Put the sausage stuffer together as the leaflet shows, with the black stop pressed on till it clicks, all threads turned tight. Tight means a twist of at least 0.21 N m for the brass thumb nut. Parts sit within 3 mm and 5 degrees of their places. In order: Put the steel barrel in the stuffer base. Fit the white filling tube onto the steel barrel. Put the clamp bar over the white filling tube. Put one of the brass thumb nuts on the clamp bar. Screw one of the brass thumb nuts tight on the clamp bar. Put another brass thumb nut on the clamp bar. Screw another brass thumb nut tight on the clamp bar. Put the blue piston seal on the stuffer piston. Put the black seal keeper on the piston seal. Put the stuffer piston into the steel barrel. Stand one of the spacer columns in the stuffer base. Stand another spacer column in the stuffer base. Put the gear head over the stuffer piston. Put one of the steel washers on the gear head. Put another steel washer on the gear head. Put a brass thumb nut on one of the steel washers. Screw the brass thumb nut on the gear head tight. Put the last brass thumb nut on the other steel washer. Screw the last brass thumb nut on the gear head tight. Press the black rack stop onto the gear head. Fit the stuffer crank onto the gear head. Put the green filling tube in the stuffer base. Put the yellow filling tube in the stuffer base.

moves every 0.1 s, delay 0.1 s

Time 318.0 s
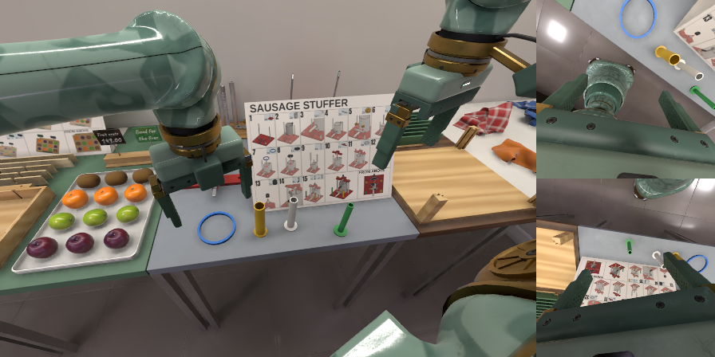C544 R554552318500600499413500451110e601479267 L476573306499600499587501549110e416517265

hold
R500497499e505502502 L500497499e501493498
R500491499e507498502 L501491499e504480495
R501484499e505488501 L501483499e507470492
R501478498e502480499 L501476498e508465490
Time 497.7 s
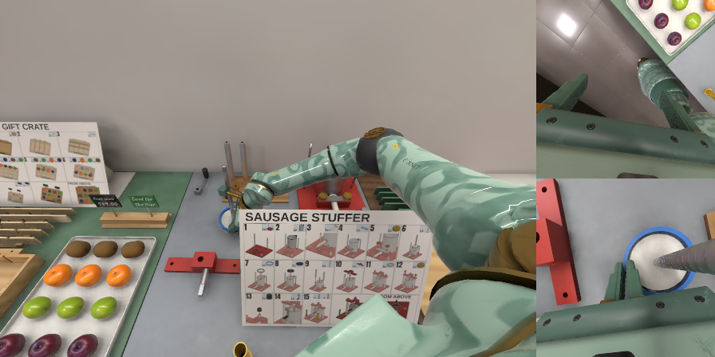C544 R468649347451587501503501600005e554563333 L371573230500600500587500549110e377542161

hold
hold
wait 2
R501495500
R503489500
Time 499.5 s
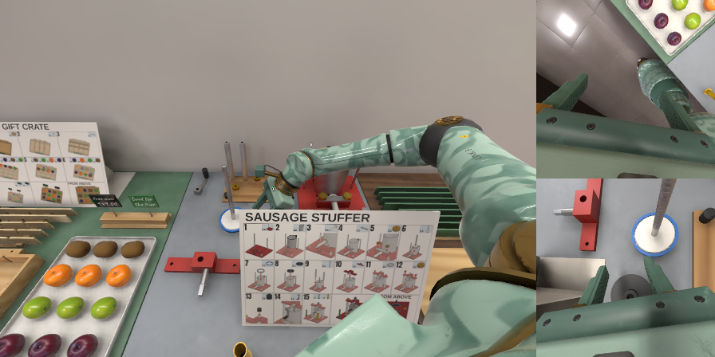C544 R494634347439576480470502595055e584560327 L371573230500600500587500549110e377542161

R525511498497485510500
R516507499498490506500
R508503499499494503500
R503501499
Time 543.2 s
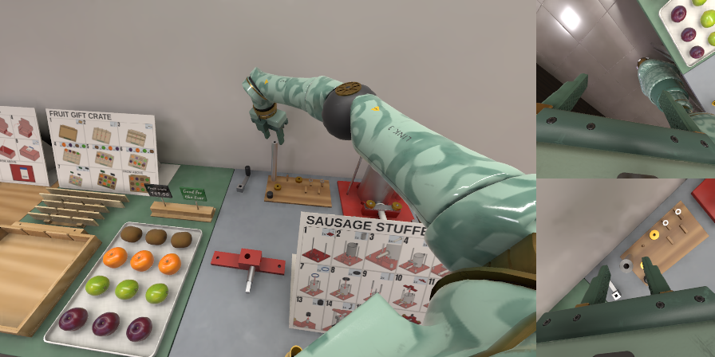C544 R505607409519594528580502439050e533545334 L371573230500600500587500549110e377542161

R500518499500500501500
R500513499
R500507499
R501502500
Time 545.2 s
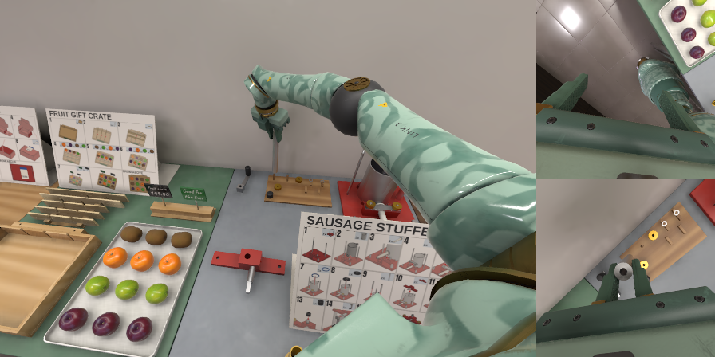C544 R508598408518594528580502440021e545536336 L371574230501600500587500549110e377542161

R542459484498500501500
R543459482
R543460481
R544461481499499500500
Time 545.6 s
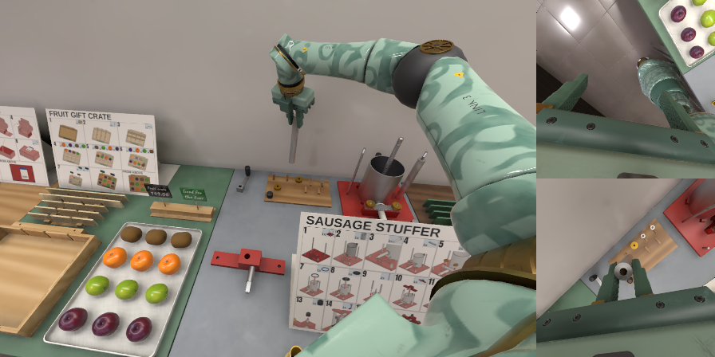C544 R525582401517595526580502440021e568525333 L371573230501600500587500549110e377542161

R545463480
R546463478
R546464477
R547467477500500499500
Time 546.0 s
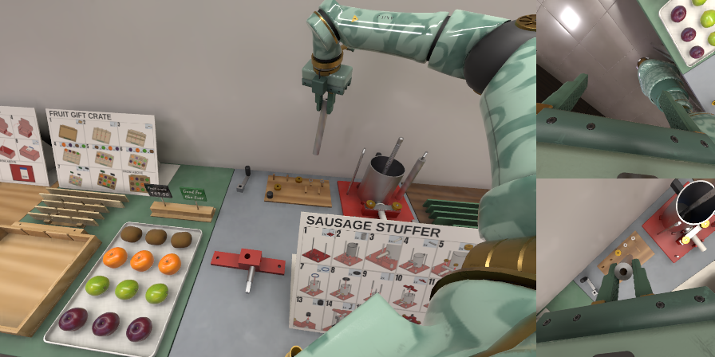C544 R544566392516595526581502441021e587519325 L371573230501600500587500549110e377542161

R548470478
R546477481501500499500
R541484485
R531490490501500499500
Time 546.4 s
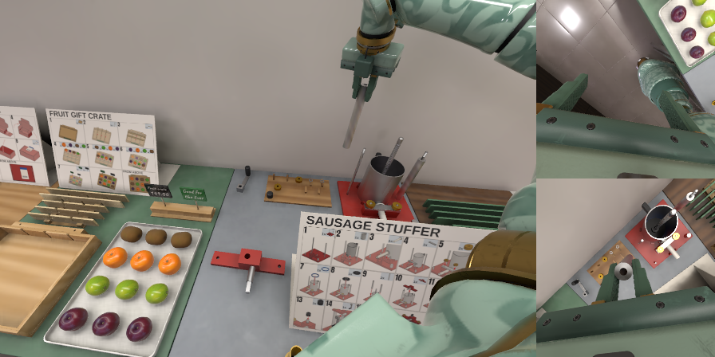C544 R563556383517594528581503442021e601520315 L371573230501600500587500549110e377542161

R520495495
R509498498
hold
hold
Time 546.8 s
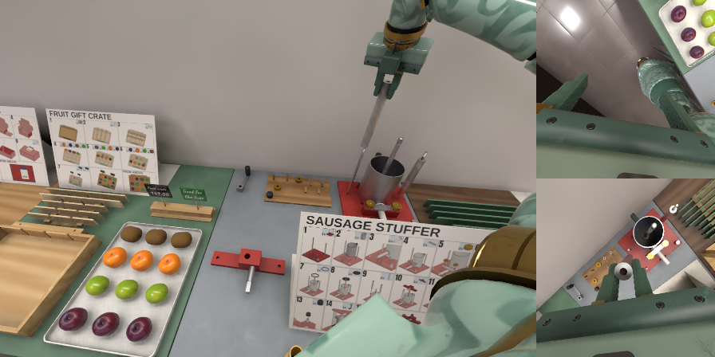C544 R570554381518594528581502442021e605522312 L371573230500600500587500549110e377542161

R505501505
R509503511
R509506511
R507508509500500499500
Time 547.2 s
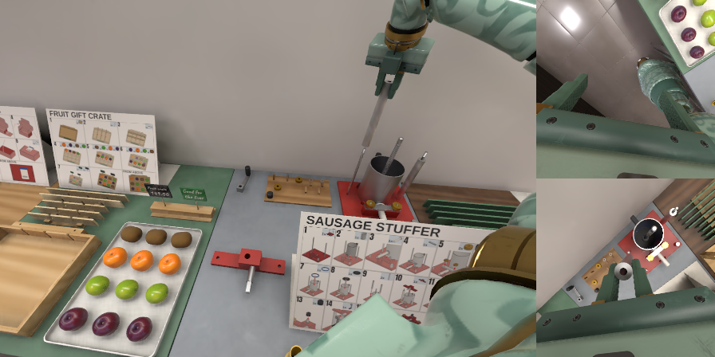C544 R572555384518594528581502442021e604522313 L371573230500600500587500549110e377542161

R504505505
hold
hold
hold
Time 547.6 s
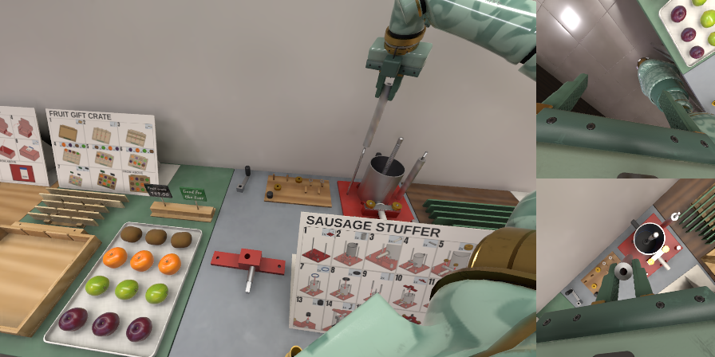C544 R574557386518594528581502442021e604522314 L371573230500600500587500549110e377542161

R500500499
R500502499
R500504499
R500505499
R501504499
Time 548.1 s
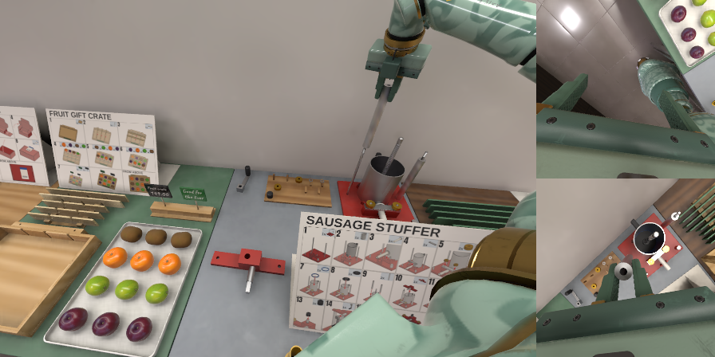C544 R574559386519594528581502442021e604523313 L371573230500600500587500549110e377542161

R502503498501499501500
R503503497501499502500
R504503497501500502500
R504504497
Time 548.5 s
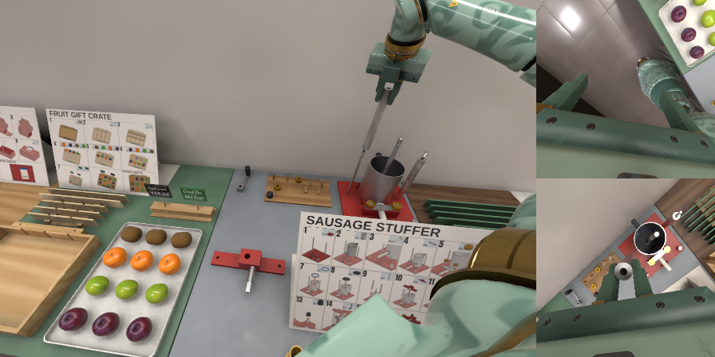C543 R574560386517594530582504442021e606525312 L371573230500600500587500549110e377542161

R499500501
hold
hold
hold
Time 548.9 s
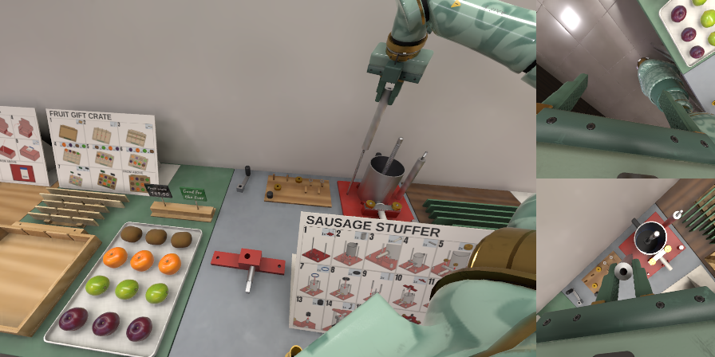C544 R574560386516594529581504442021e606525312 L371573230500600500587500549110e377542161

hold
hold
R499500500
R499502501500500499500
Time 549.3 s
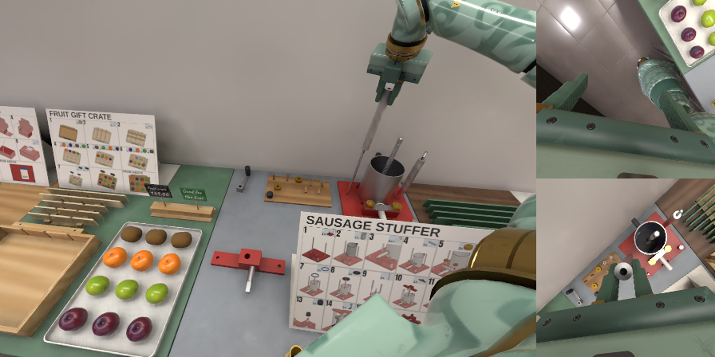C544 R574560386516594529581504442021e606525312 L371573230500600500587500549110e377542161

R499503501499500499500
R500503500
R502502499501500500500
R503501498
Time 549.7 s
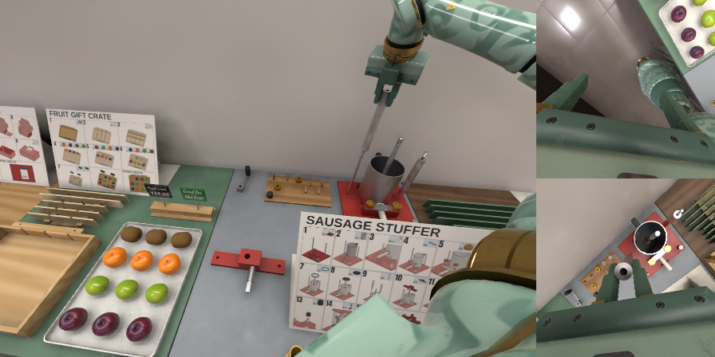C544 R574561386517594529581503442021e606525313 L371573230500600500587500549110e377542161

R504501497501500501500
R505502496501500501500
R505502497
R503503497500500500500
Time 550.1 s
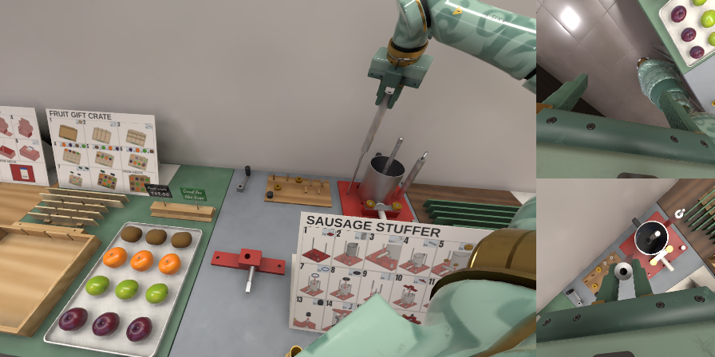C544 R576562385514594532581507442021e608528310 L371573230500600500587500549110e377542161

R502504498
R501506498
R500506499
R499504500497501498500
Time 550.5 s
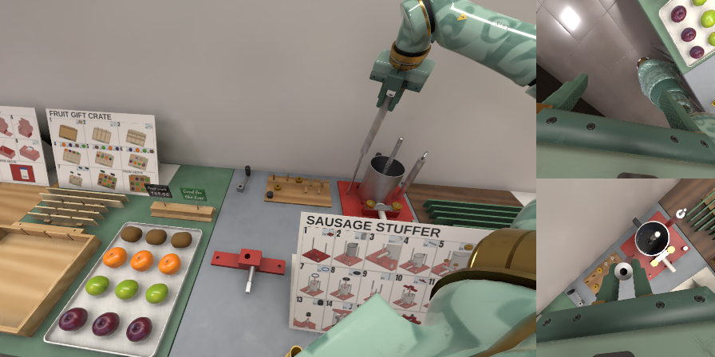C544 R576564385514594533581508442020e609529310 L371573230500600500587500549110e377542161

R498502501497501497500
R497502501497500497500
R497502501
R497502501498500498500
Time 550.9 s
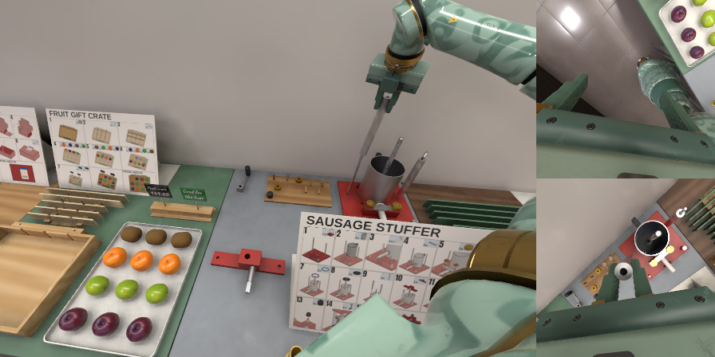C544 R575565386516594530581505442020e607527312 L371573230500600500587500549110e377542161

R497501501
R498500500499500499500
hold
hold
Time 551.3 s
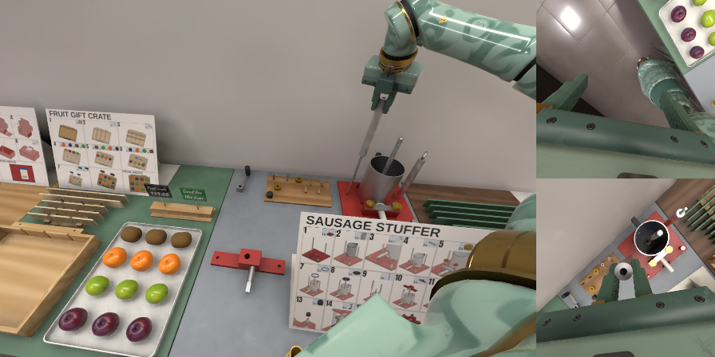C544 R574566386518594529581502442020e605527313 L371573230500600500587500549110e377542161

hold
R500499499499500500500
R500501499
R500507499
R500516499
